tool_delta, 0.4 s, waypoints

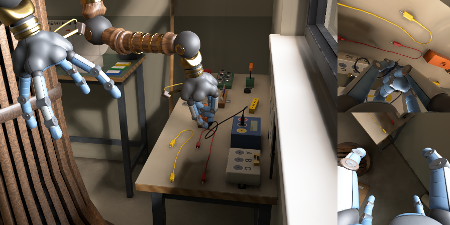R -233 328 789, 35 94 3, -7 5 -100, 195, tips 0 -110 179, 109 0 179, 0 109 179, -109 0 179. L 113 552 1164, 24 97 9, -78 14 60, 0, tips 0 -21 142, 13 3 181, 0 23 107, -14 1 180. Camera 1507, -1 40 91, 100 4 0

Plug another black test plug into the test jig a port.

R500500500500500500500m500500500r500500500 L518448499540502468500t500488480i487499493m500503503r512500494
